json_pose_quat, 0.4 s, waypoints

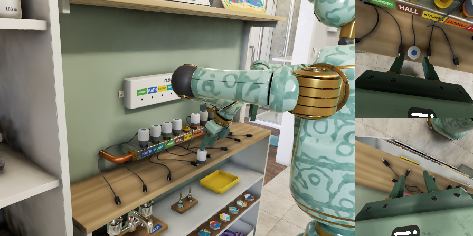R 462 -275 140, 3 2 -100, -59 81 0, 47. L 488 29 77, 42 1 -91, 1 -100 0, 47. Base. Camera -116 923 515, 62 -73 -30, -75 -66 5
{"right": {"position": [0.462, -0.275, 0.140], "rotation": [0.017, -0.311, 0.950, 0.007], "gripper": 0.047}, "left": {"position": [0.488, 0.029, 0.077], "rotation": [0.003, -0.976, -0.003, -0.217], "gripper": 0.047}, "base": [0.000, 0.000, 0.000]}

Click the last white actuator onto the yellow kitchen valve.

{"right": {"position": [0.463, -0.275, 0.140]}, "left": {"position": [0.508, 0.030, 0.033], "rotation": [0.000, -0.976, -0.004, -0.217], "gripper": 0.056}}
